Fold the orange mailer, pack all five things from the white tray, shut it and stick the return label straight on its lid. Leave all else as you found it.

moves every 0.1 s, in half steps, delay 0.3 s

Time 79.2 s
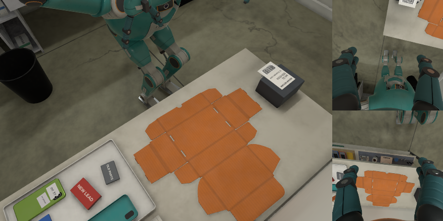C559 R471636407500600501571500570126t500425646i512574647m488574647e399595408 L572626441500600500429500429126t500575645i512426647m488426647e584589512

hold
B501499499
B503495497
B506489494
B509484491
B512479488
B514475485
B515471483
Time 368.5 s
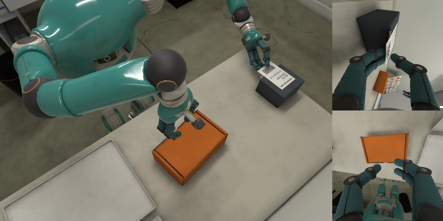C559 R500636321512599506428512432028t500477645i512522647m488522646e425608324 L584680403528525407516404479009t500514645i512488647m488487647e536622510

Lt500495500m500505500
Lt500496498i500504498m500504498
Lt500487493i500510494m500510495
Lt500479487i500517490m500516491
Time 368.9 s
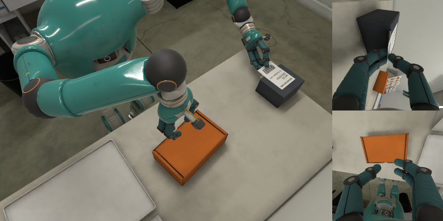C559 R500636321512599506428512432028t500477645i512522647m488522646e425608324 L584680403528525407516404479000t500509646i512494647m488493647e536622510

Lt500477486i500518490m500518491
Lm500518491
Li500518491
L500498502
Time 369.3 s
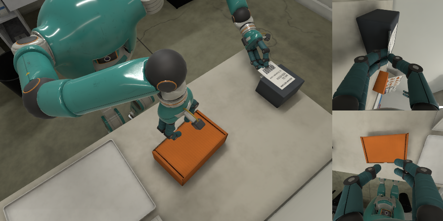C559 R500636321511599506428512432028t500477645i512522647m488522646e425608324 L584680403528525407516404479000t500507645i512496646m488494646e536622510

L500488500
L502476500
L504464496502500502500
L504454494506500504500
L500444496510500506500
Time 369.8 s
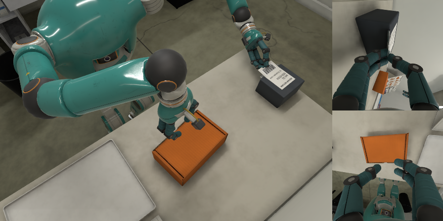C559 R500636321511599506428512432028t500477645i512522647m488522646e425608324 L584679403528525407516404479000t500507644i512496646m488495646e536622510

L496438500510500508500
L480446483508500508500
L459464449506498506500
L450480429504498504500
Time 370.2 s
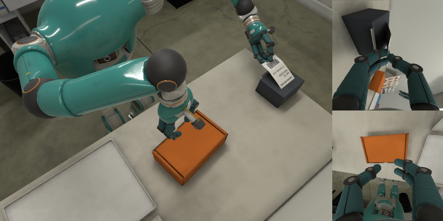C559 R500636321511599506428512432028t500477645i512522647m488522646e425608324 L584669402527530408519405475000t500507644i512496646m488495646e533618513

L452492429502498502500
L454498431e535534471
L448498421498498500500
L444502415
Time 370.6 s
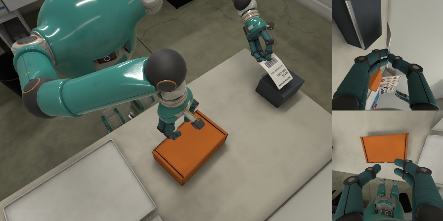C559 R500636321511599506428512432028t500477645i512522647m488522646e425608324 L577661393527536410523407470000t500507644i512496646m488495646e533615510

L440498414500496500500
L436500418500496500500
L432500422
L428500424500498500500
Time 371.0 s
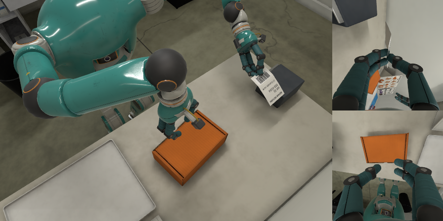C559 R500636321511599505428512432028t500477645i512522647m488522646e425608324 L565661374529535411524407471000t500507644i512496646m488495646e545621496

L422500428500496500500
L418500432500496500500e521504395
L414502440500496500500e513500394
L411500446
